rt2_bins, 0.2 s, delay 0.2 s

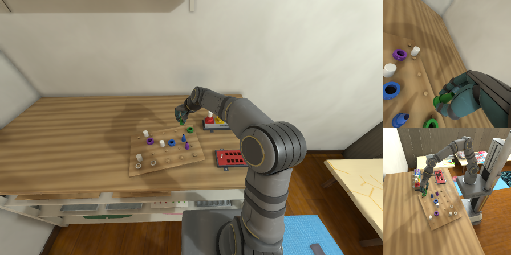R 534 192 105, 0 1 -100, 74 67 1, 13, tips 13 26 104, 21 52 106, 6 51 105. Base. Camera 20 157 583, 70 -2 -72, -3 -100 0

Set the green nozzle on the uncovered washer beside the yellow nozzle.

0 137 91 136 128 128 120 255 128 128 128 128 128 128 128 128 128 128 128 128
